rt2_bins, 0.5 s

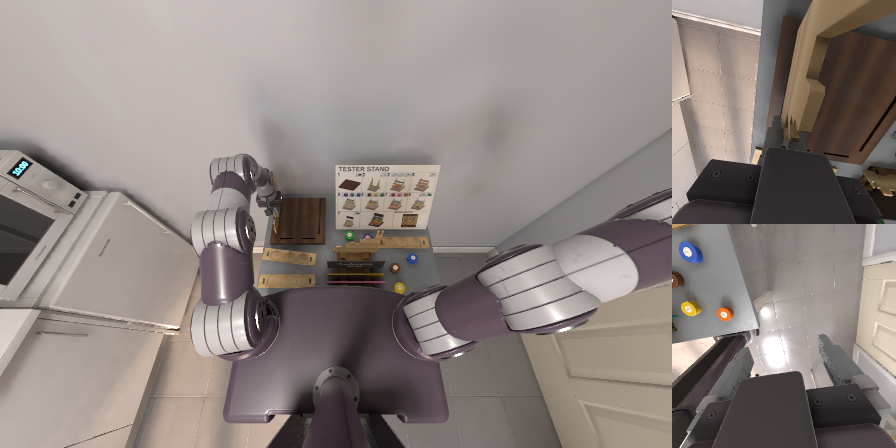R 173 -529 239, 0 0 -100, 0 -100 0, 94. L 544 265 95, -1 0 -100, 1 -100 0, 10. Base. Head 0 60. Camera 9 -1 922, 50 0 -87, 0 -100 0

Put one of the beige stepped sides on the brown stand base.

0 128 128 128 128 128 128 0 129 128 121 128 127 127 255 128 128 128 128 128
